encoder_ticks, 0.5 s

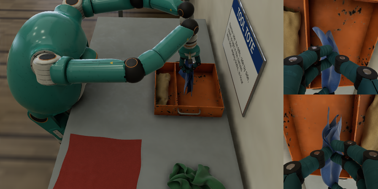R joints 109 33 -63 58 85 -93 -132, 632 -44 185, 13 8 -99, -99 0 -13, 0, tips 0 -6 145, 12 8 145, -12 6 147. L joints 109 37 -66 62 -92 91 49, 631 57 186, 14 -9 -99, 99 1 14, 0, tips 0 4 146, 12 -6 147, -12 -5 147. Torso joints 439. Base. Camera 445 -1039 1022, -3 70 -71, 100 3 0
3284,2425,1334,2712,3011,988,542,0,0,-6,145,12,8,145,-12,6,147,3292,2466,1294,2749,1005,3078,2607,0,0,4,146,12,-6,147,-12,-5,147,439,0,0,2048

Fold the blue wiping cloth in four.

3305,2459,1361,2787,3076,902,604,0,0,22,126,12,-11,135,-12,-19,133,3317,2498,1319,2816,1071,3163,2664,1,0,-28,124,12,20,133,-12,20,133,440,0,0,2048
